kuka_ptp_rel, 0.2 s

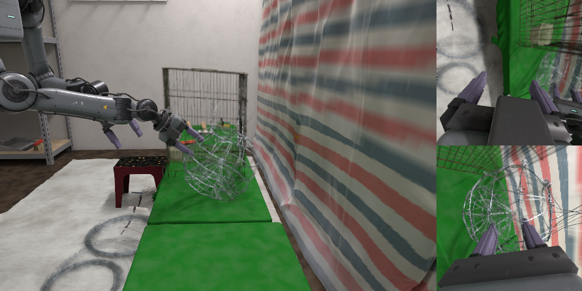R joints 25 -7 -43 58 17 -35 116, 644 54 198, 76 17 -63, 64 1 77, 53. L joints -14 26 -34 117 19 -67 102, 385 169 193, 50 0 -87, 85 -19 49, 94. Torso joints 242. Base. Camera 687 -978 503, 3 96 -28, 100 -4 0

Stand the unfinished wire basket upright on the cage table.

R: PTP_REL {A1 -4.44, A2 4.29, A3 -2.37, A4 2.88, A5 0.55, A6 9.45, A7 -0.80}
R: GRIP(47.0)
L: PTP_REL {A1 0.12, A2 0.02, A3 -0.30, A4 -0.05, A5 0.26, A6 -0.01, A7 -0.01}
